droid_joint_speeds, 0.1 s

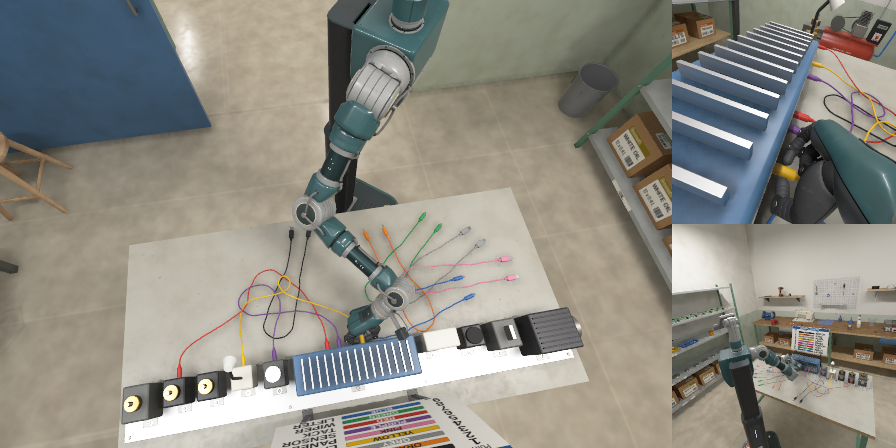R joints -12 40 13 88 0 -94 137, 315 -605 37, 26 -30 -92, -77 -64 0, 8, tips 15 30 107, 18 62 108, 6 45 63, -10 43 56, -22 42 51. Torso joints 807. Base. Camera 284 -722 1142, -19 34 -92, 86 51 1

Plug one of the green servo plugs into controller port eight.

[0.00, 0.00, 0.00, 0.00, 0.00, 0.00, 0.00, 0.93, 0.000, 0.000, 0.000, 0.000, 0.000, 0.000, 0.000, -0.010, 0.030, 0.000, -0.010, 0.010, -0.010, 0.010, 0.010, 0.000, 0.000, 0.000, 0.00]
